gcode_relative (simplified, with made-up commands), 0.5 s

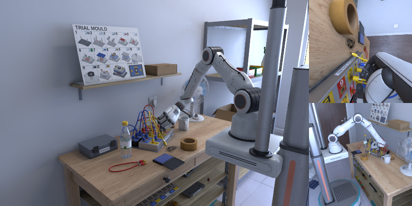R 650 -20 74, 61 42 -67, -57 82 0, 9, tips 24 45 154, 25 89 156, 9 61 105, -14 57 93, -31 56 83. Base. Camera -319 1084 641, 66 -71 -25, -74 -68 0

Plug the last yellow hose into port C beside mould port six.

G91 G1 X-1.8 Y0.7 Z-0.6 A0.0 B0.0 C0.0 S1.7
M100 (thumb) 0.7 4.7 -0.1
M100 (index) 1.1 -5.3 0.3
M100 (middle) 0.3 0.8 1.1
M100 (little) 0.4 -1.1 1.3
